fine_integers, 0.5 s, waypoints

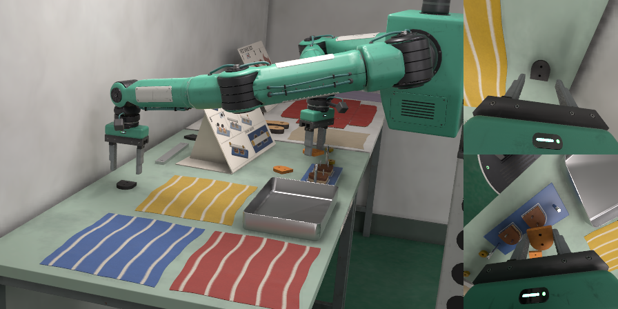R 339 25 107, 0 1 -100, 31 95 1, 49. L 786 329 53, 0 -1 -100, 99 12 0, 65. Base. Camera -162 1934 614, 36 -90 -26, -92 -38 6
33948,2462,10716,-4995,-30958,-172,4893,78550,32911,5316,20798,23509,-89,6491,0,0,0

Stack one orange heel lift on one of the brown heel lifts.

31583,2016,10434,522,-31327,-131,3405,78558,32905,5303,20798,23512,-81,6491,-3,-15,0
